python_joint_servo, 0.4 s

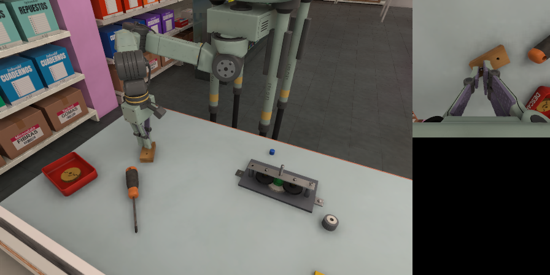R joints 68 102 -78 119 -74 94 -45, 632 -50 38, 0 0 -100, 99 14 0, 8. Torso joints 597. Base. Camera 1002 440 520, -64 -45 -63, -57 82 0
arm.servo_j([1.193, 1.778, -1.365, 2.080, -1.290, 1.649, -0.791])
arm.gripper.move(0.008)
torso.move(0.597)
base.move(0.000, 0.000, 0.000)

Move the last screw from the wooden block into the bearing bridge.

arm.servo_j([1.193, 1.782, -1.358, 2.076, -1.283, 1.653, -0.792])
arm.gripper.move(0.000)
